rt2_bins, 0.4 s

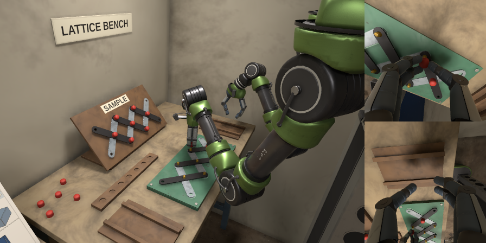R 374 -376 95, -1 0 -100, -100 -1 1, 35, tips 0 -26 145, 12 25 146, -12 26 147. L 459 -96 51, -4 7 -100, 36 -93 -8, 9, tips 0 13 144, 12 -14 146, -12 -11 146. Base. Camera 119 702 613, 39 -79 -47, -88 -46 5

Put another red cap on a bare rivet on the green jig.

0 128 128 128 128 128 128 185 128 128 128 128 128 128 128 128 128 128 130 127 128 128 128 255 128 128 128 128 128 128 128 128 128 128 128 128
